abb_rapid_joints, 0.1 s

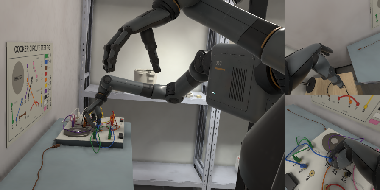R joints -2 51 19 83 76 -80 -6, 457 -538 58, -19 44 -88, 97 -3 -22, 0, tips 9 38 122, 24 52 123, 6 45 63, -14 43 56. L joints 63 71 -31 124 71 -97 60, 545 186 417, 0 0 -100, -100 0 0, 96, tips 17 13 122, 29 -106 123, 6 -107 125, -18 -107 121. Torso joints 734. Base. Camera 769 811 468, -37 -91 -17, -93 36 8
T_ROB_R: MoveAbsJ [-1.9,51.0,19.3,82.5,76.5,-79.5,-6.2], vmax, fine, tool0;
T_ROB_R: g_MoveTo 0.0;
T_ROB_R: Set_thumb [8.6,38.3,122.0];
T_ROB_R: Set_index [24.0,52.1,122.9];
T_ROB_R: Set_middle [5.6,45.4,63.1];
T_ROB_R: Set_ring [-13.6,42.9,55.8];
T_ROB_L: MoveAbsJ [63.4,70.6,-30.9,124.4,71.1,-97.1,60.2], vmax, fine, tool0;
T_ROB_L: g_MoveTo 96.0;
T_ROB_L: Set_thumb [16.9,12.7,121.9];
T_ROB_L: Set_index [29.1,-106.0,123.5];
T_ROB_L: Set_middle [5.6,-106.9,124.6];
T_ROB_L: Set_ring [-18.0,-107.0,121.0];
Set_torso [733.8];
Set_base [0.0,0.0,0.0];

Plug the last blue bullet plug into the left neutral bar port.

T_ROB_R: MoveAbsJ [-1.4,50.4,18.3,80.8,76.1,-78.8,-7.3], vmax, fine, tool0;
T_ROB_R: g_MoveTo 0.1;
T_ROB_R: Set_thumb [19.7,64.4,111.2];
T_ROB_R: Set_index [22.2,29.7,110.7];
T_ROB_R: Set_middle [5.6,44.6,63.6];
T_ROB_R: Set_ring [-13.4,42.3,56.3];
T_ROB_L: MoveAbsJ [64.1,69.9,-31.5,123.9,70.7,-97.4,60.3], vmax, fine, tool0;
